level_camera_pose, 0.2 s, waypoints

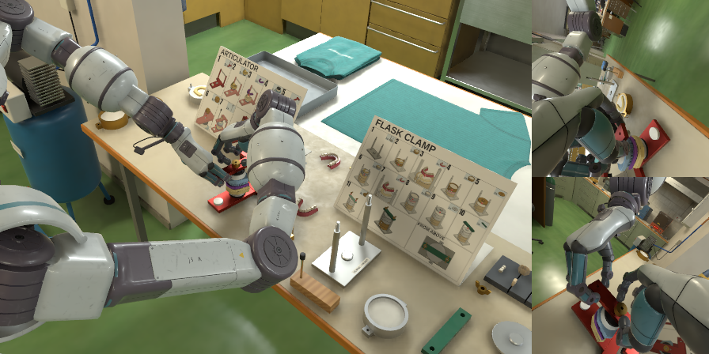R -88 926 1160, -2 100 1, -86 -2 50, 12, tips 15 34 134, 36 78 135, 8 56 88. L -142 929 1110, 45 81 37, -64 0 77, 26, tips 22 -33 153, 30 -80 154, 7 -80 154. Base. Camera 1051, 0 64 77, 100 0 0
R478731540498600501414498550012t500500500i500500500m500500500 L464732527545581537436500577026t500500500i500500500m500500500 B500500500

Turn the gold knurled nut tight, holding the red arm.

R478732540498600501414498550006t494505500i505494500 L464732527545581537436500577012t503482495i500512496m499505499
